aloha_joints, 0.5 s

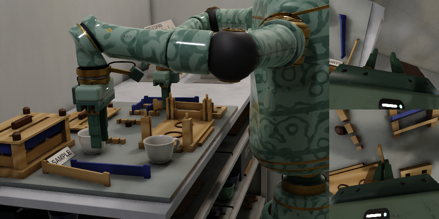R joints 98 56 -100 119 -126 96 48, 434 -242 74, 1 0 -100, -23 -97 0, 5. L joints 111 75 -96 98 133 -116 61, 465 448 179, 0 0 -100, 2 100 0, 36. Torso joints 284. Base. Camera 165 1401 500, 16 -95 -26, -99 -15 -5
[1.940, 1.302, -1.674, 1.708, 2.314, -2.028, 1.060, 0.32, 1.719, 0.973, -1.751, 2.073, -2.195, 1.677, 0.835, 0.04, 0.284, 0.000, 0.000, 0.000]

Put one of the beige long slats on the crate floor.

[1.940, 1.302, -1.674, 1.708, 2.313, -2.027, 1.059, 0.32, 1.907, 0.908, -1.674, 2.135, -2.061, 1.861, 0.638, 0.00, 0.284, 0.000, 0.000, 0.000]
